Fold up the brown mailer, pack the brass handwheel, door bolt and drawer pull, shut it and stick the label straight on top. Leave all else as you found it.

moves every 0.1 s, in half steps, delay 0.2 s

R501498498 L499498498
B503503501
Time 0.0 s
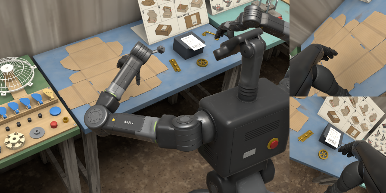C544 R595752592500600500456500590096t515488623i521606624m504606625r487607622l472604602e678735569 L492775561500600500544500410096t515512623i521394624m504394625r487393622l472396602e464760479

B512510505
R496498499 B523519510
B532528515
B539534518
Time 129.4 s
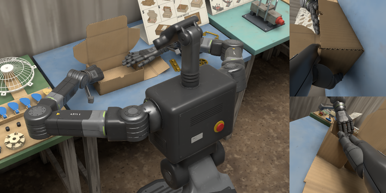C544 R502804600463586466420451464029t555604574i527643597m504654602r483645597l459624582e606765595 L446800577472578557416509446004t513461623i521443623m504441624r488439622l472437609e413749467

Rl501497504 L498526499t504484494i500501500m500503499
Rl501498502 L498528499t503486495i499500500
Rl500498503 Lt503487496
Rl500498503 Lt503488496i500499500m500502499r500502499
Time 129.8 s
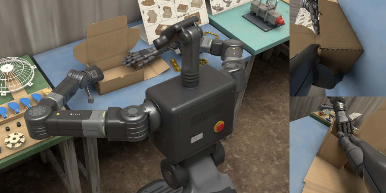C544 R502804600463586466420451464030t556603575i527643597m504654602r483645597l460624584e606765595 L446800577472577557416510446005t513462623i521443623m504441625r487439622l472437609e413750467

Lt503489496
Rt499500500
Rl500497504 Lt503490497
Rt499501500 Li500499500l500499500
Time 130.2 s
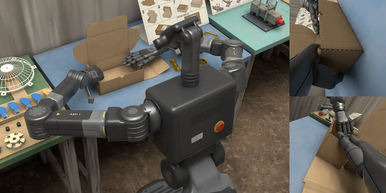C544 R502804601462586466420451464030t556603575i527643597m504654602r483645597l460624584e606765595 L446800577473578557416510446006t513463623i521442623m504441624r487439622l472437609e413750467

Rt498501500l501496504
Rt499501500
Rl500497504 L498526499r500501500
hold
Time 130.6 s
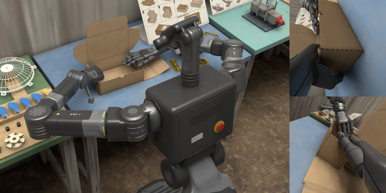C544 R502804601462586467421451464029t555604575i527643597m504654602r483645597l460623585e606765595 L446800577473578557416510446007t513463623i521441623m504441624r487439621l473436609e413750467

hold
Rt501500500 Lr500502499
Rl500495505
hold
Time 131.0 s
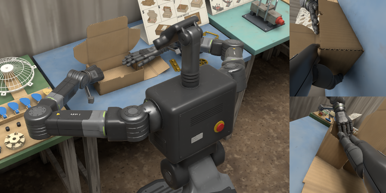C544 R502803601462586467421451464029t554604575i527643597m504654602r483645597l460624584e606765595 L446800577473578557416510446007t513463623i521441623m504441624r487439622l473436609e413750467

Rt501500500
Rl499498502
hold
Rt501499500 Lt503492498i500499501m500501500r501501500
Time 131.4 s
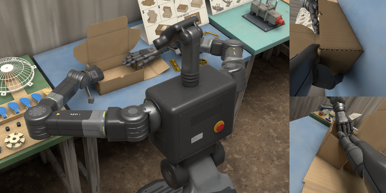C544 R502804601462586467421451464030t556604574i527643597m504654602r483645597l461621587e606765595 L446800577473578557416510446007t512463623i521441623m504441624r487439621l473436609e413750467

Rt499500500l499499502 L498528499t503493498i500498501
Lt503494499
Rl499498502 L498530499
Lt503494499i500499500
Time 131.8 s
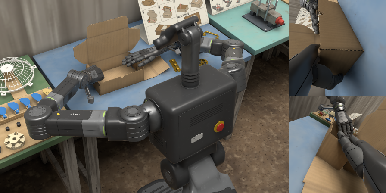C544 R502803601462586467421451464029t555604574i527643597m504654602r483645597l460624584e606765595 L446800577473578557416510446008t512463624i521439624m504441625r488439622l473436609e413750467

Lt503494498m500499500
hold
Rl499497503
Rl499498502 Lt503495499
Rl499498501 Lm500501500
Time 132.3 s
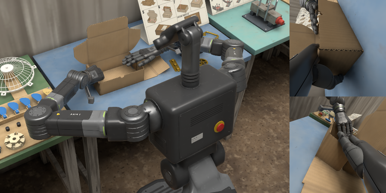C544 R502803601461586467421451463030t555604574i527643597m504654602r483645597l460623586e606765595 L446801577473578557416510446010t512464624i521438624m504441625r488440622l473436609e413750467

Rl499498501
Rl499498501
Rl499498500
Rl498499499 Li500499500l500499500
Rl498500498 Lt503498499m500498500r500499500
Rl498500498 L497530497t503503500i500498501m500496501r500497500l500498500
Rl499500497 Lt502506501m500495501r500496500
Rl499500498 L495524497t502505501
Rt499500500l499501496 L496506499m500498500
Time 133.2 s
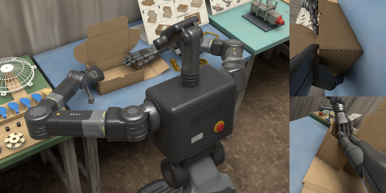C544 R502804601462586467421451463029t555604574i527643597m504654602r483645597l459625583e606765595 L447801577474578557416511447016t514468624i521436625m504438625r488437622l473434609e413750467

Rl499500498 L496490499t500503500i500498500m500497500r500497500l500497500
Rt501499502 L498480501t500504500i500496500m500496500r500495500l500496500
Rt502498502l500499501 L500476500
Rt499499503l500499502
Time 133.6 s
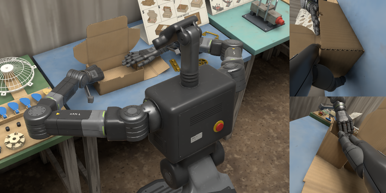C544 R502804601463586465420452464029t556604573i527643597m504654602r483645597l459625580e606765595 L446800577473578557416510447022t515472625i521435625m504434626r488434622l473432609e413750467

hold
Rl501499502
Rt497500502l501499502
R501500498t497500502l501499502 L502492499498500499500
R501484498l501499502 L501466498486502495500
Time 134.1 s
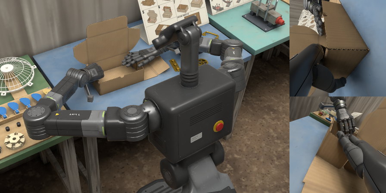C544 R502804601463586465420452464030t557604574i527643597m504654602r483645597l459624582e606765595 L446797578473576559415511448027t515474625i521432625m504432626r488431622l473430609e413749466

R501460498t497500502l501499502 L501442498477506492500
R499434498t499500501l501498504 L503430497474508488500e501458527
R501420498t501500499l500499502 L505430496474508488500
R501416498l500501500e505460509 L503432497472508489500
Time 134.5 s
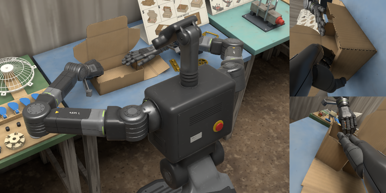C544 R502801601464587465420452464030t554604576i527643597m504654602r483645597l460623584e607764596 L446791577476582553415509448027t515474625i521432625m504432626r488431622l473430609e413745468

R502428499e502466508 L503442497475506490500
R500458500 L501466498486504495500
Rl500501499
L501500498
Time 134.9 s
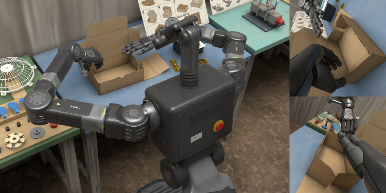C544 R502784600464587466420452464030t555604575i527643597m504654602r483645597l460623585e608756597 L447778576486592537413506452027t515474625i521432625m504432626r488431622l473430609e414738474

hold
R501498498t501500500
Rt514488507i499494507m500496504r500499501
Rt523462524i497482517m500484513r501493508l501498502
Rt508433540i495474521m500469519r503480517l504493509
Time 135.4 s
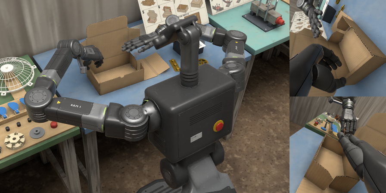C544 R502783600464587465420452464030t556604575i527643597m504654602r483645597l460624584e608755597 L447777576486592535412505452027t515474625i521432625m504432626r488431622l473430609e414737475

Rt470414542i496476516m500468515r504473519l508486514
Rt441422525i498485509m500471509r504473515l509485514
Rt455453507i499488505r502484507l506491507
Rt474477497r501491503l503496503
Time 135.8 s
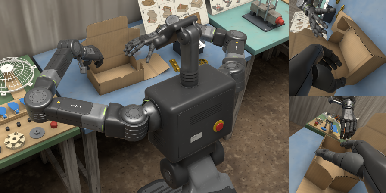C544 R502783600464587465420452464068t566537617i522618619m504623621r485625614l465616593e608755597 L447777576486592535412505452027t515474625i521432625m504432626r488431622l473430609e414737475

Rt490492498l502497502
Rt494496499
hold
Rt499504501i500491502m500496500r500495500l500497502 L502498499499496498500t500502500i500498500m500497500r500498500l500497500
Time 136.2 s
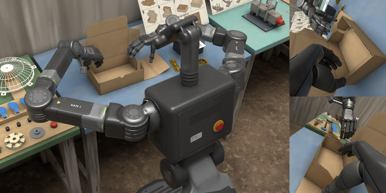C544 R502783600464587465420452464096t517488623i521606624m504607625r488608621l471605601e608755597 L447777576486592535412505452027t515474625i521432625m504432626r488431622l473430609e414737475

Rt499510501i500485501m500490500r500490500l500493504 L511496503494484493500t500508500i500492500m500492500r500493500l500492500
Rt500514501i500485501m500488500r500487500l500492504 L518494505491474490500r500493500
Rt500513500i500488500m500488500r500487500l501494503 L523492508489470489500l500495500
Rt500512500i500488500m500488500r500487500l501494503 L523494508489468489500
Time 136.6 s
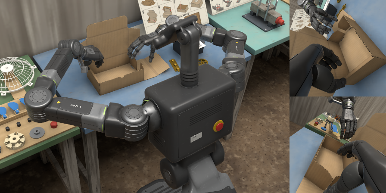C544 R502783600464587465420452464086t515495624i521593625m504599625r488599621l472600605e608755597 L448777576487594532416506446037t515479625i521427625m504427626r488426622l473424609e414736476

Rt500513500i500488500m500488500r500487500l501491503 L522494506491468490500
Rt500513500i500488500m500488500r500488500l500491502 L521496507491468490500e507474517
Rt500511500i500495500m500488500r500489500l500489501 L521496507489468489500
Rt500499500i500499500m500497500r500495500l500488500 L522498506489468489500
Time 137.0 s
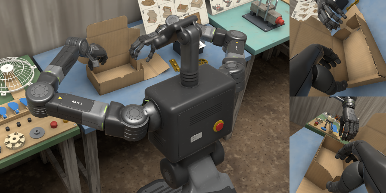C544 R502783601464587465420452464058t515510624i521580625m504585625r488584621l473591608e608755597 L452776578488597523429507430043t515482625i521424625m504424626r488423622l473421609e415733478

Rt501508499i500494499m500498500r500496500l500491500 L522500504491468488500
Rt500501500i500498500m500497500l499500500 L520502505491468490500
Rt500503500l500498500 L518504503489468491500
R499486496504500499500t500509498i500496499m500497499 L518506503489470489500
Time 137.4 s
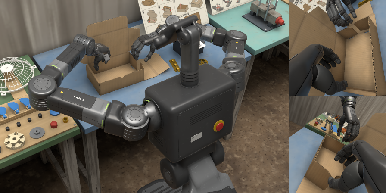C544 R502783600464587465420452464042t515518624i521573625m504577625r488574621l473577609e608755597 L457776579492599512448506415043t515482625i521424625m504424626r488423622l473421609e417729482

R497454488515500494500t500499500i500501500m499500500l501500500 L515512500491470488500
R496438478526498489500t500498500m500499500l500499500 L512522499491472490500
R493472467531498485500i500503501 L507546496495484495500e504508514
R492518463527500486500 L501570498
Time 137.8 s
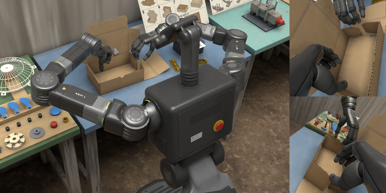C544 R502779600466589469419455462031t515525623i521569625m504573625r488573621l473576609e608752598 L461778580498600503470502405043t515482625i521424625m504424626r488423622l473421609e418727485

R496542476514500492500 L499582498
R500546492e500512500 L499578498
R501548498e500516500 L502562499
R498540499 L502546499
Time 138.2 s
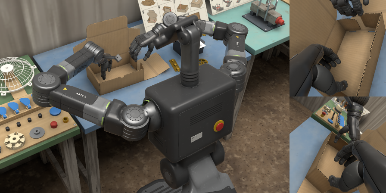C544 R501780595474595485416470455036t515521624i521573626m504572625r488573621l472575609e607747598 L461791579500600500476500403043t515482625i521424625m504424626r488423622l473421609e418731487

R486520495499498502500 L501530498
R475504492494498502500 L501522496
R468498488488496503500 L499518496
R465498485483496505500 Lt501500500m500499500
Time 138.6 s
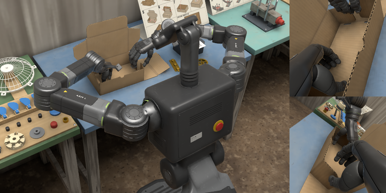C544 R500788594474595484416470455036t515521624i521572626m504572625r488573621l472575609e606750598 L462801580500600500476500403044t515483625i521424625m504424626r488423622l473421609e418737488

R467498478478494504500t500501501
R473496470480494501500
R482498465483494498500 Li500499500
R488498464489494497500 Lt501499500m500498500
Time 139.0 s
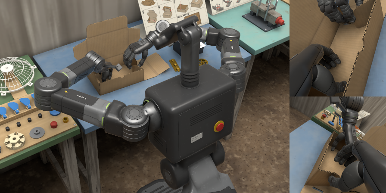C544 R493788591472592472419462456037t515520624i521572626m504572625r488573621l472575609e599754599 L462801580500600500476500403044t514483624i521425625m504425625r488423622l473421609e418737489

R495498458493496496500t500502500e494496500 L498518494500498500500i500498500
R502498462e504492501 Lt502498500
R504496478
R501498498t501503499
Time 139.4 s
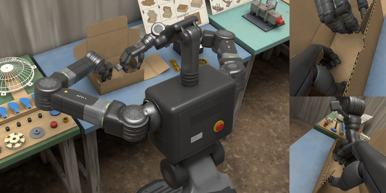C544 R490788582475589463420460457037t514520625i521572626m504572625r488573621l472575609e596755599 L462801580500600500477500403044t514484624i521424625m504424625r488423622l473421609e418737489

R497498518501500502500t502503499 Li500498501
R497498534503502503500
R505498540507504504500t502501500 L498516494500500500500m500499501
R513498540514506505500
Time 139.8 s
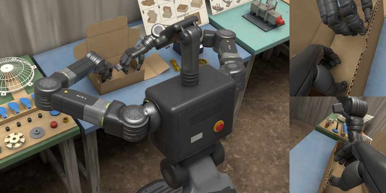C544 R490787582475589463420459456035t514522624i521572626m504572625r488573621l472575609e596756599 L462801580500600500477500403045t514483624i521424625m504423625r488423622l473421609e418737489

R522498535519508501500 Lm500501500
R528498528522506498500t500499500 Lt502498501
R534500520524506496500t500498500e535472499 Li500497500
R533490514519506495500e533466499
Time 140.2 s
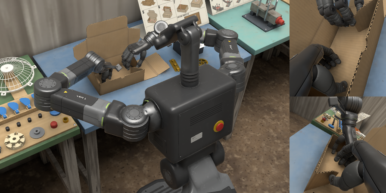C544 R493788590472592472419462456034t515523624i521572626m504572625r488573621l472575609e599755599 L462801580500600501477501403045t515483624i521424626m504423625r488423622l473421609e418737488

R519452507512504497500 Lt502498500
R515430508
R535442528 Li499499500
R561468548498500501500
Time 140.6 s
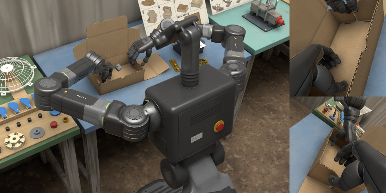C544 R499784594474595485416470455036t515521624i521572626m504572625r488573621l472575609e605748599 L462801579500600500477500403044t515483624i521423625m504424625r488423622l473421609e418737489

R574488559499500502500e552502486
R573500561499500502500e544498488
R570510560499500502500 Lt503498501
R566522559499500502500 Li500500501
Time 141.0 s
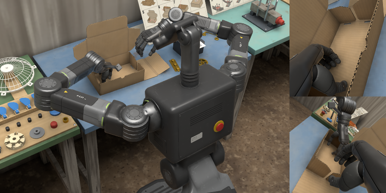C544 R509776603473595486416469455036t515521624i521572626m504572625r488573621l472575609e613746597 L462801579500600500477500403044t515483624i521423625m504424625r488423622l473421609e418737489

R562538553
R554552545498498501500
R541570535499500502500
R527570524499500502500e505522495
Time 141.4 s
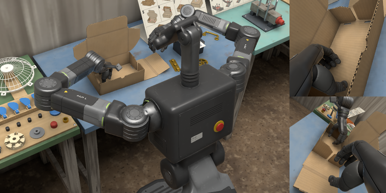C544 R524781615471594485417467455036t515521624i521572626m504572625r488573621l472575609e620748594 L462801580500600500477500403044t515483625i521424626m504424625r488423622l473421609e418737489

R513542511 Lt503498500i500499500
hold
R497500497 Lt503497499
hold
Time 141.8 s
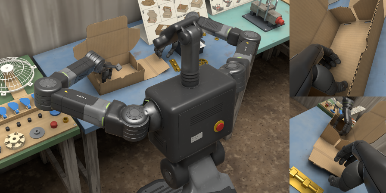C544 R531793621469594483417465456036t515521624i521572626m504572625r488573621l472575609e622753593 L462801580500600500477500403044t515483625i521424626m504424625r488423622l473421609e418737489

Li501500499
hold
R499496498
R498496499 L501516496
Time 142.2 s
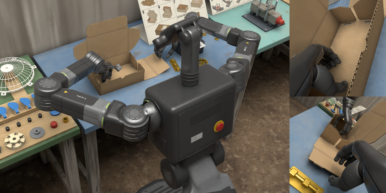C544 R530794620470594483417466455036t515521624i521572626m504572625r488573621l472575609e621753593 L462801580500600500477500403045t515483624i521423625m504424625r488423622l473421609e418737489

R498496499
Lt501497500
Lt500493500i499502500m500501500
Lt500490499i499503500m500502500
R497508497
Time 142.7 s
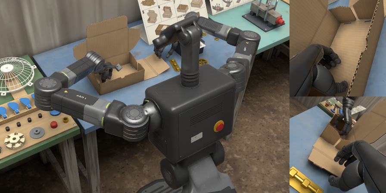C544 R530793620470594483417466455036t515521624i521572626m504572625r488573621l472575609e621753593 L462801580500600500477500403045t515483624i521424625m504424625r488423622l473421609e418737489

R495520495 Lt501492499
R490530494 Lt501493500
R490530494 Lt501495500i500501500m500499500
R490520494 Lt501497500
R488508493
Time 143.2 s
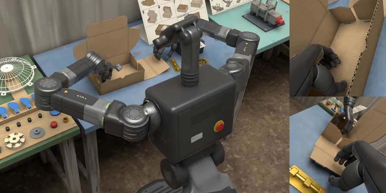C544 R529798620470594483417466455036t515521624i521572626m504572625r488573621l472575609e620755593 L462801580500600500477500403042t514482624i521425625m504426625r488423622l473421609e418737489

R485504490 Lt501498500
R482504488 Li500500501
R480494487t499499501 Lt501499500
R477482485
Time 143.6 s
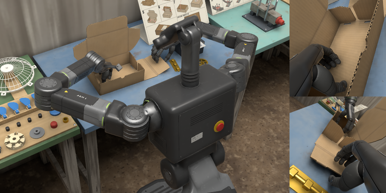C544 R526800618470594484417466456035t516522624i521572626m504572625r488573621l472575609e619756593 L462801580500600500477500403043t514482624i521425625m504425625r488423622l473421609e418737489

R475462486503500495500
R473446485509500487500e485462512 Li500498500
R470436481509500487500
R468432480t500502499
